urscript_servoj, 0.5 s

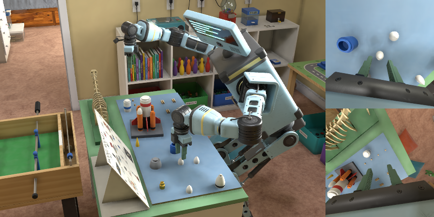R joints 141 22 -85 51 95 -108 -139, 659 -226 270, 0 0 -100, -18 -98 0, 42. L joints 130 75 -100 118 -91 86 -114, 443 382 65, 0 1 -100, -39 92 1, 43. Torso joints 278. Base. Camera 642 1802 1096, -7 -87 -48, -100 8 0
servoj([2.4561, 0.3800, -1.4820, 0.8868, 1.6538, -1.8796, -2.4252]) # right
rq_move(157) # right
servoj([2.2728, 1.3155, -1.7385, 2.0616, -1.5913, 1.4951, -1.9941]) # left
rq_move(156) # left
set_torso([0.278])
set_base([0.000, 0.000, 0.0000])

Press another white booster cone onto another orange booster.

servoj([2.2222, 1.3102, -1.7550, 2.0581, -1.6331, 1.4429, -1.9879]) # left
set_base([0.000, 0.000, 0.0001])
